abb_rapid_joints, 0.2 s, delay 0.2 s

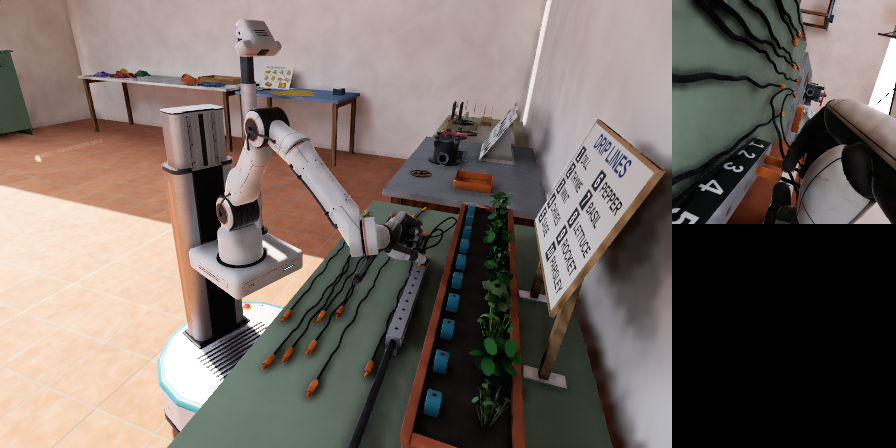R joints 4 26 97 38 100 134, 646 218 871, 55 70 -46, -78 62 1, 5, tips 25 47 155, 25 86 157, 9 62 105, -14 57 94, -30 55 85. Torso joints 306. Base. Camera 1108 -687 1420, -60 68 -43, 74 67 3
MoveAbsJ [3.8,25.6,96.9,38.1,100.3,134.2], vmax, fine, tool0;
g_MoveTo 5.3;
Set_thumb [24.6,47.2,154.6];
Set_index [25.1,85.8,156.6];
Set_middle [9.2,61.9,104.6];
Set_ring [-14.1,57.2,93.7];
Set_little [-30.4,55.1,84.5];
Set_torso [306.0];
Set_base [0.0,0.0,0.0];

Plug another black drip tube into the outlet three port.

MoveAbsJ [7.1,21.4,97.9,31.9,106.2,132.9], vmax, fine, tool0;
g_MoveTo 5.0;
Set_thumb [24.9,46.6,154.4];
Set_index [25.5,86.0,156.4];
Set_middle [9.2,61.7,105.4];
Set_ring [-14.1,57.3,93.8];
Set_little [-29.9,55.0,83.9];
Set_base [-0.1,-0.1,0.0];
